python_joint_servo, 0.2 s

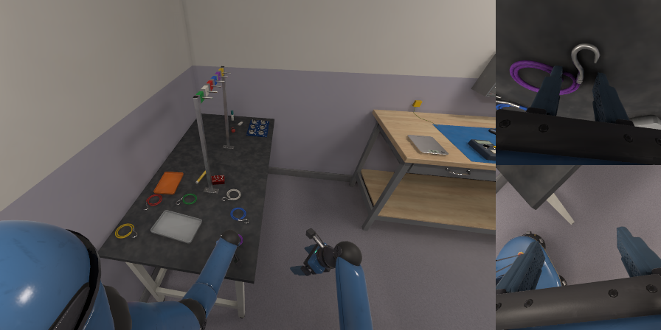R joints -12 11 91 26 -85 124, 530 -20 175, 17 48 -86, 94 -34 -1, 94. L joints 6 11 65 -16 -57 43, 545 316 17, 29 27 -92, -68 74 0, 41. Torso joints 783. Base. Head 22 40. Camera 108 31 959, 71 29 -64, 37 -93 0
right.servo_j([-0.210, 0.186, 1.592, 0.455, -1.486, 2.158])
right.gripper.move(0.094)
left.servo_j([0.102, 0.186, 1.133, -0.285, -1.003, 0.758])
left.gripper.move(0.041)
torso.move(0.783)
base.move(0.000, 0.000, 0.000)
head.move(0.383, 0.699)

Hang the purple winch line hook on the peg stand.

left.servo_j([0.117, 0.211, 1.099, -0.282, -0.992, 0.744])
